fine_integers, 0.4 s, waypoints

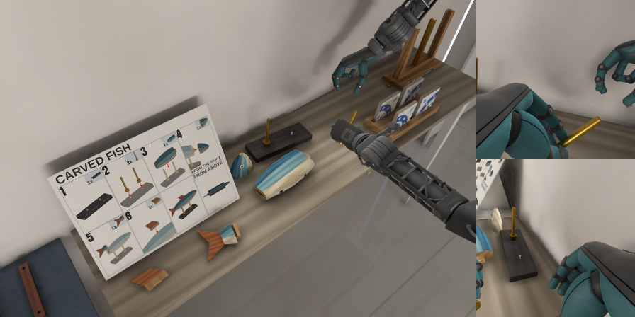R 372 -307 942, 3 35 -94, 100 -7 1, 38, tips 15 21 124, 24 73 125, 6 73 125, -10 40 66. L 371 -173 885, -16 -74 -66, -91 37 -18, 5, tips 16 -35 125, 24 -55 125, 6 -55 125, -10 -43 55. Base. Camera 588 732 1716, 9 -66 -75, -99 -14 0
37186,-30659,94151,-21056,-19604,-3907,3766,1486,2058,12439,2361,7341,12501,644,7307,12519,-1003,4030,6565,37057,-17316,88480,12778,-20661,7904,475,1552,-3528,12470,2415,-5537,12510,574,-5468,12546,-1013,-4321,5544,0,0,0

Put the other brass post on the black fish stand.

37162,-30654,94136,-21056,-19604,-3903,3671,1550,2060,12437,2382,7282,12496,645,7292,12514,-1001,4030,6574,37285,-16818,88495,12851,-17131,9950,0,1709,-5267,11879,2165,-4847,12204,602,-4611,12132,-1011,-4325,5536,4,1,0
